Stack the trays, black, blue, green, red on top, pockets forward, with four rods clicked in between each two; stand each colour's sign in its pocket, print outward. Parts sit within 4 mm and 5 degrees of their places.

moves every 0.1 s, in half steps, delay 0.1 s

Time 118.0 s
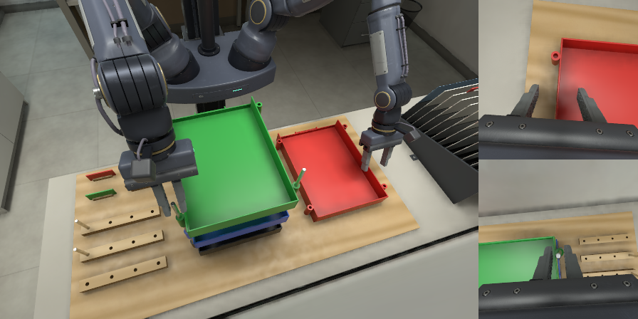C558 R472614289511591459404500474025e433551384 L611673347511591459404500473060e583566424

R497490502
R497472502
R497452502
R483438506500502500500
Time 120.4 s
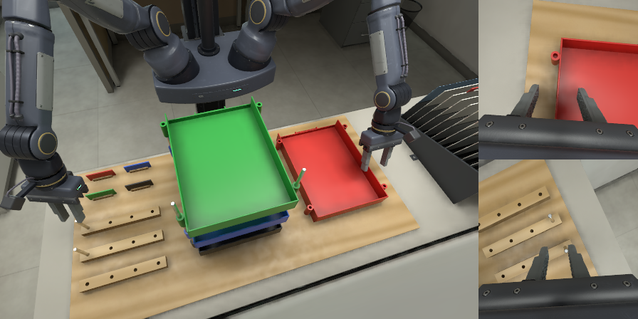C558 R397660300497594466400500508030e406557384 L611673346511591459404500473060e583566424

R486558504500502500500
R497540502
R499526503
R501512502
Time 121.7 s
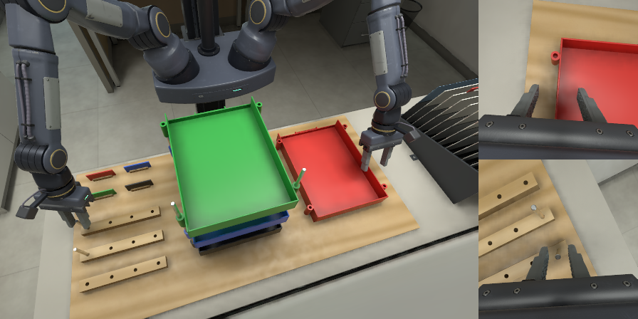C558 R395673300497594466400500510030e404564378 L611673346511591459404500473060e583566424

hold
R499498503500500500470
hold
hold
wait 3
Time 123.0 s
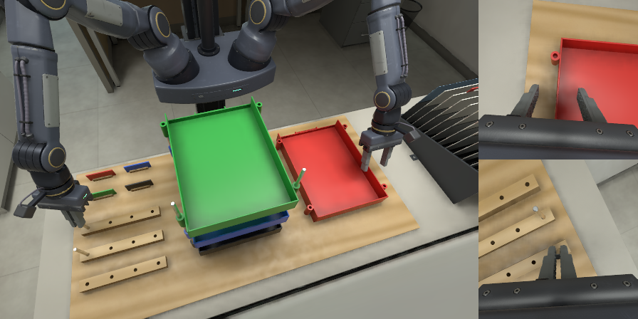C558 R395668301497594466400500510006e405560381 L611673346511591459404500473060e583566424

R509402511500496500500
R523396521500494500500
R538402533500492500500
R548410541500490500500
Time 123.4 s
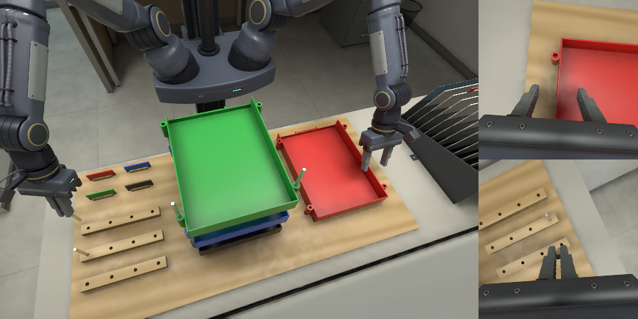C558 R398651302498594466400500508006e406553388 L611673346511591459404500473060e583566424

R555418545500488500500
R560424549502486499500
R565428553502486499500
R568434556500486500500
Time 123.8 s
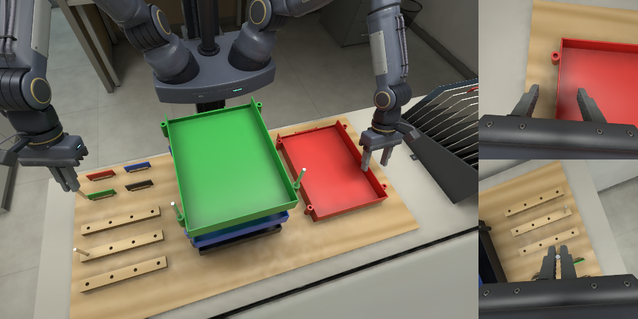C558 R409633311500594465400500499006e408543402 L611673347511591459404500473060e583566424

R569440558500486500500
R572442560500486500500
R576444563502486499500
R576450563502486499500
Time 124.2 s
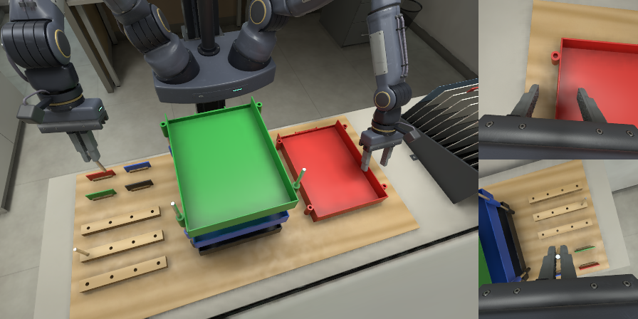C558 R425619325504594465401500488006e407537419 L611673347511591459404500473060e583566424

R577454564500486500500
R579456566500488500500
R575462564500490500500
R572470560502492499500
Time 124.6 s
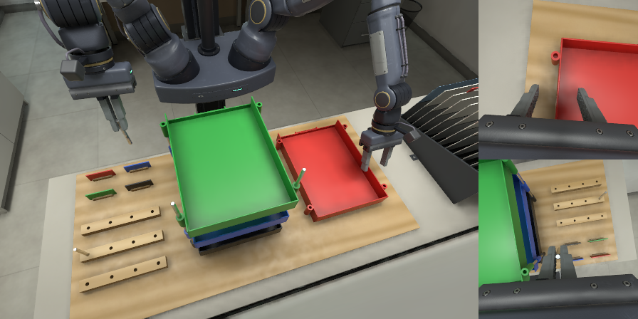C558 R442609338507594466402500479006e405536429 L611673347511591459404500473060e583566424

R563482552502494499500
R552496543502494499500
R533506529
R514514515
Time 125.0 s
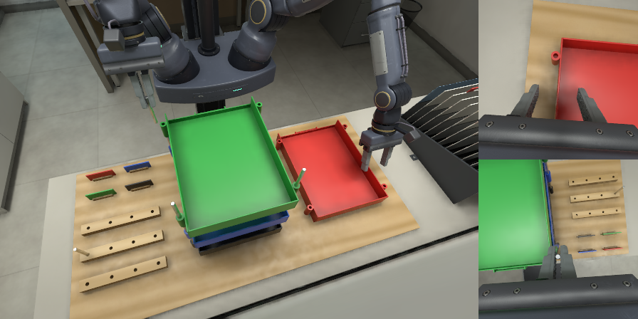C558 R454607348509594467403500474006e404536430 L611673347511591459404500473060e583566424

R503514505
hold
hold
R497498502
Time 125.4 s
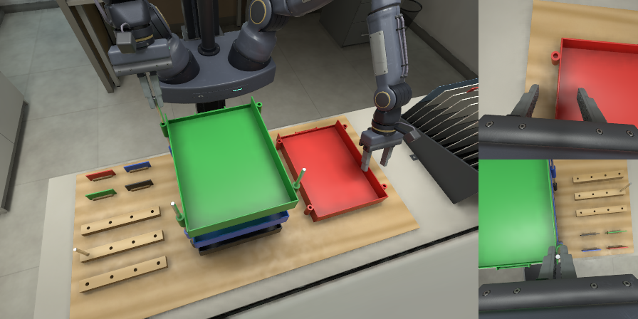C558 R455609349509594467403500474006e404536430 L611673346511591459404500473060e583566424

hold
hold
hold
R497500502
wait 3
R498504501
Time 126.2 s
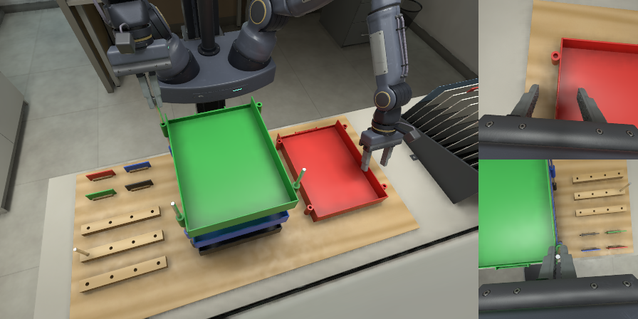C558 R455609349509594467403500474006e404536430 L611673347511591459404500473060e583566424

R497508502
R498514504
R499516503
R499520503
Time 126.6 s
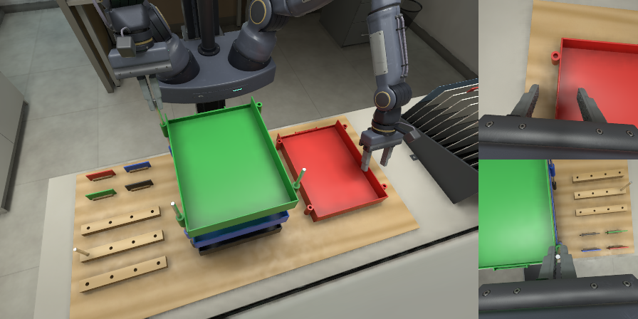C558 R455612350509594467403500474006e404536430 L611673347511591459404500473060e583566424

R498520501
R498518501
R499516503
R498516504
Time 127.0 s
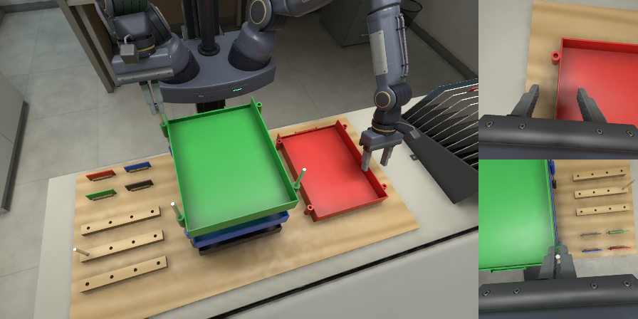C558 R455614349509594467403500474006e404536429 L611673347511591459404500473060e583566424

R497514502
R497502502
R498492501
R499488503
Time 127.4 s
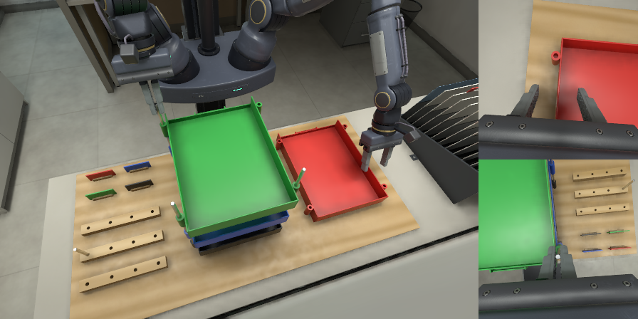C558 R455614349509594467403500474006e404536429 L611673346511591459404500473060e583566424

hold
hold
R498496501
R498498501497500499524
R498500501
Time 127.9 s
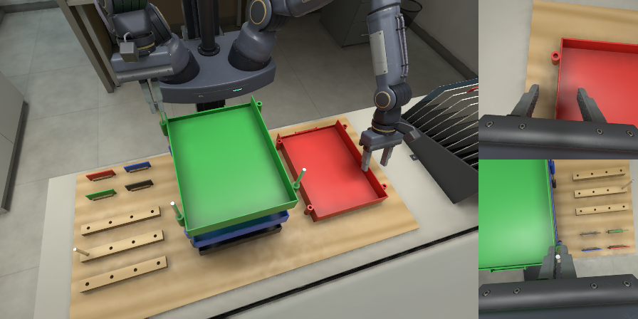C558 R455613350509594468403500474006e404536429 L611673347511591459404500473060e583566424

R499504503
hold
hold
R498496501
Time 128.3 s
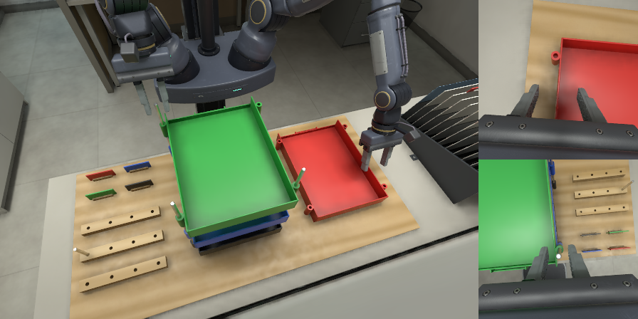C558 R455614350509594467403500474030e404536430 L611673347511591459404500473060e583566424

R498488501
R497470502
R496452501
R487438487500502500500
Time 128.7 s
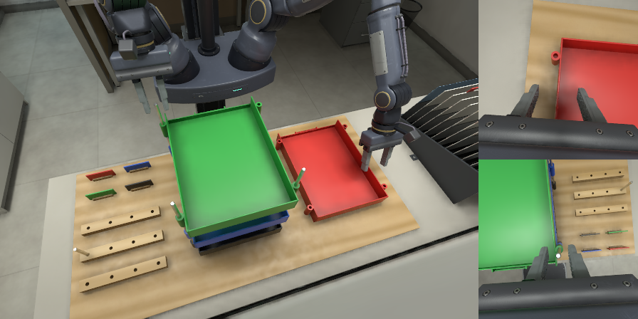C558 R454610349509594467403500474030e404536431 L611673346511591459404500473060e583566424

R472438468500504500500
R452468445500506500500
R436502427497506499500
R430532421497508499500
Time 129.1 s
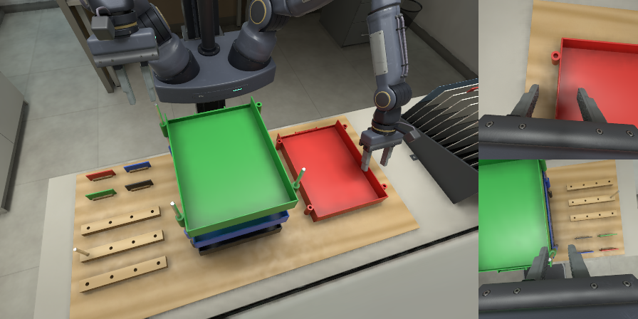C558 R448600341508594466403500477030e405536428 L611673347511591459404500473060e583566424

R433546422497508499500
R436556427497510499500
R436560427496510501500
R438564430496512501500
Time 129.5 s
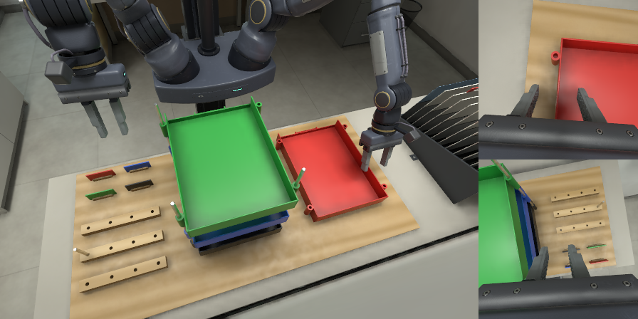C558 R434611324506593465401500483030e409538416 L611673346511591459404500473060e583566424

R442566433496512501500
R443570434496510501500
R444572436496510501500
R445574438494512499500
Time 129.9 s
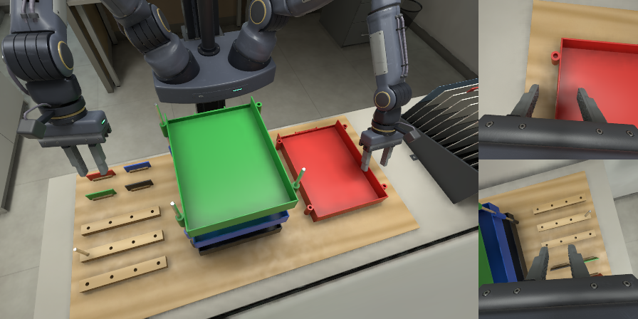C558 R424623311503593462400500490030e410541406 L611673346511591459404500473060e583566424

R446574439494512499500
R447576441497510499500
R449582440497510499500
R454582444496508501500
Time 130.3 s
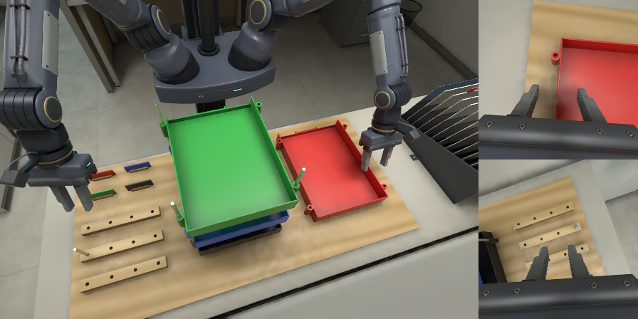C558 R411642296501592460400500499030e409552387 L611673347511591459404500473060e583566424

R455584448496508501500
R462584456497508499500
R469584463
R480572477498502501500
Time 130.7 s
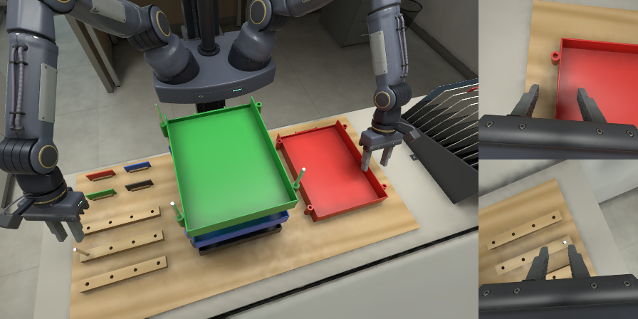C558 R403658286499591459400500504030e408563377 L611673346511591459404500473060e583566424

R490560488498502501500
R496542498
R499528503
R499512503
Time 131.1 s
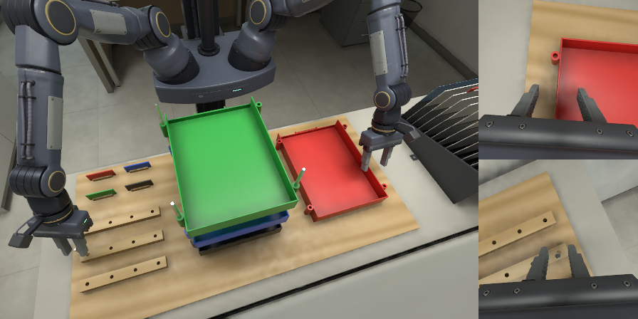C558 R400671282498591458400500505030e407572371 L611673346511591459404500473060e583566424

R501504502
hold
hold
hold
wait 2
